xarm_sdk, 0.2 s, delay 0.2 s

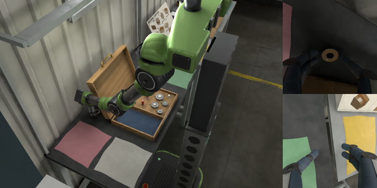R 316 -750 83, 19 -32 -93, -3 -95 32, 59, tips 0 -39 145, 12 38 147, -12 38 147. L 574 49 30, -18 -9 -98, 33 -94 2, 61, tips 0 40 145, 12 -39 147, -12 -38 147. Base. Camera -202 896 1357, 31 -61 -73, -89 -45 0
right.set_servo_cartesian([315.9, -750.2, 83.1, 160.7, -10.8, 2.0])
right.set_gripper_position(400)
right.move_thumb(0.0, -38.6, 145.0)
right.move_index(11.5, 37.9, 146.7)
right.move_middle(-11.5, 37.7, 146.5)
left.set_servo_cartesian([574.0, 49.2, 30.0, 178.6, 11.8, 19.0])
left.set_gripper_position(411)
left.move_thumb(0.0, 39.6, 145.3)
left.move_index(11.5, -38.5, 146.6)
left.move_middle(-11.5, -38.3, 146.8)
base.move(0.0, 0.0, 0.0)

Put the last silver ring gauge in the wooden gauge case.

right.set_servo_cartesian([316.0, -750.1, 83.0, 160.7, -10.8, 2.0])
right.set_gripper_position(404)
right.move_thumb(0.0, -38.9, 145.0)
right.move_index(11.5, 38.3, 146.7)
right.move_middle(-11.5, 38.0, 146.6)
left.set_servo_cartesian([574.6, 47.2, 19.9, 178.6, 11.9, 18.9])
left.move_middle(-11.5, -38.5, 146.8)
base.move(0.0, 0.1, 0.0)
